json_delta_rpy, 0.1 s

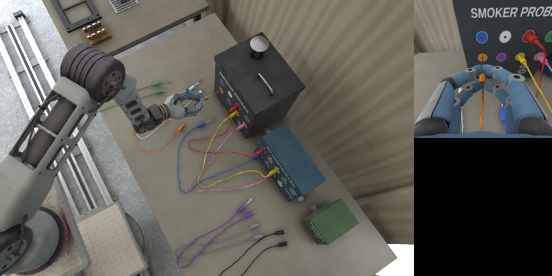R 760 246 125, 94 4 -34, 4 -100 1, 0, tips 18 -6 145, 18 6 144, -18 9 146, -18 -10 146. Base. Camera 538 -224 1175, 15 29 -95, 88 -47 0

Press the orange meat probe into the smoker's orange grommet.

{}
